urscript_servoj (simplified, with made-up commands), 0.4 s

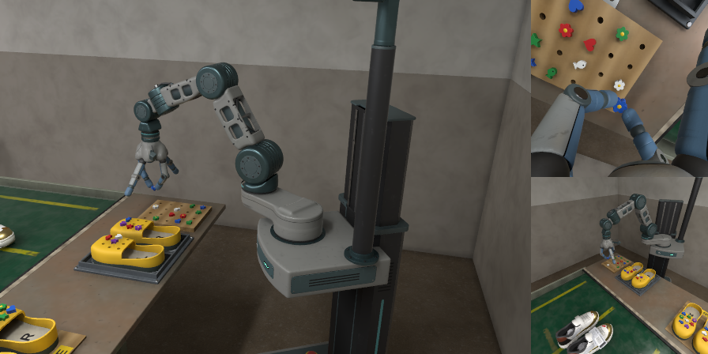R joints 62 -21 24 97 0 58 3, 444 -412 92, 1 0 -100, 73 -69 1, 16, tips 0 -17 157, 121 0 141, 0 18 157, -117 0 144. Torso joints 537. Base. Camera 451 1114 722, -24 -90 -37, -97 25 2
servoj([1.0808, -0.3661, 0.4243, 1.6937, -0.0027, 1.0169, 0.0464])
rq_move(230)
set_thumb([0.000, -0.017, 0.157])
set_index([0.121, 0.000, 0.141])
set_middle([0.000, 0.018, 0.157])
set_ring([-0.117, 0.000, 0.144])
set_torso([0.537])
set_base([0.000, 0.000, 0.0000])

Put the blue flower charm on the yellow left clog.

servoj([0.8800, -0.4179, 0.3370, 1.8214, 0.0054, 0.9867, 0.3967])
rq_move(254)
set_thumb([0.000, -0.015, 0.157])
set_middle([0.000, 0.015, 0.156])
